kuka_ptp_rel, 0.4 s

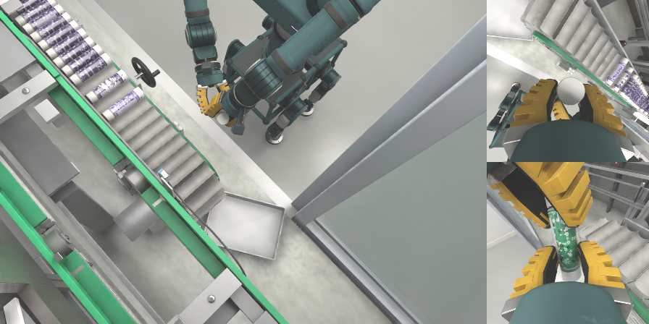R joints -4 55 20 102 -52 -18 -1, 606 157 417, 43 79 -45, 88 -48 0, 31. L joints 2 31 -1 98 -3 33 25, 623 195 461, 31 -27 -91, 43 -82 38, 32. Torso joints 107. Camera 949 476 1359, -29 -16 -94, -71 69 10

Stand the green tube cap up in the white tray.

R: PTP_REL {A1 0.01, A2 0.04, A3 0.01, A4 -0.06, A5 -0.04, A6 0.12, A7 0.05}
R: GRIP(56.1)
L: PTP_REL {A1 -0.01, A2 0.04, A3 -0.01, A4 -0.06, A5 -0.02, A6 0.01, A7 0.01}
L: GRIP(24.4)
